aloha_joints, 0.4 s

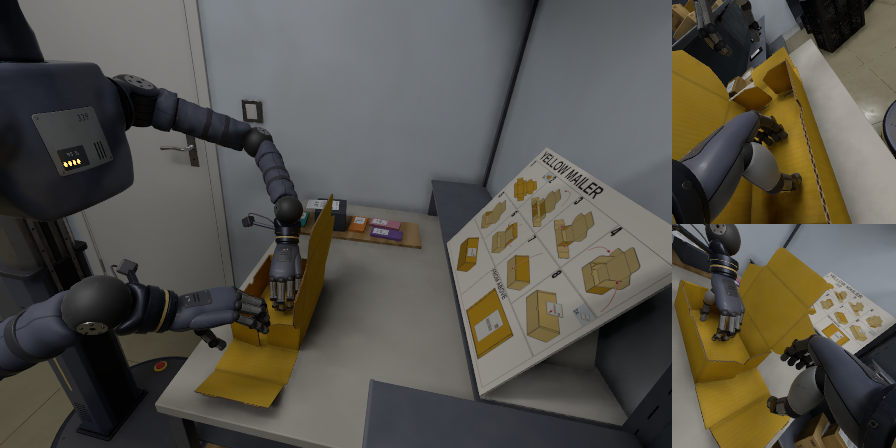R joints 7 23 -7 116 49 -63 -23, 513 -150 128, 28 25 -93, 70 61 37, 59, tips 15 10 124, 21 84 125, 4 84 125, -13 85 121, -27 87 110. L joints 63 38 -92 90 88 -38 -33, 501 72 17, 1 -1 -100, -23 97 -1, 59, tips 15 -8 124, 21 -81 125, 4 -84 125, -12 -85 121, -28 -87 109. Torso joints 779. Base. Camera 746 -518 564, -16 87 -47, 98 21 4
[1.093, 0.656, -1.598, 1.563, 1.534, -0.668, -0.580, 0.61, 0.015, -0.008, 0.124, 0.021, -0.081, 0.125, 0.004, -0.084, 0.125, -0.012, -0.085, 0.121, -0.028, -0.087, 0.109, 0.122, 0.399, -0.119, 2.030, 0.858, -1.106, -0.402, 0.62, 0.015, 0.010, 0.124, 0.021, 0.084, 0.125, 0.004, 0.084, 0.125, -0.013, 0.085, 0.121, -0.027, 0.087, 0.110, 0.779, 0.000, 0.000, 0.000]

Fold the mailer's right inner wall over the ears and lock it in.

[1.071, 0.655, -1.595, 1.544, 1.554, -0.652, -0.617, 0.60, 0.015, -0.011, 0.124, 0.021, -0.083, 0.125, 0.004, -0.084, 0.125, -0.012, -0.085, 0.122, -0.028, -0.087, 0.109, 0.067, 0.398, -0.082, 2.006, 0.849, -1.027, -0.424, 0.66, 0.015, 0.008, 0.124, 0.021, 0.085, 0.126, 0.004, 0.085, 0.125, -0.013, 0.086, 0.122, -0.027, 0.088, 0.110, 0.778, 0.000, 0.000, 0.000]
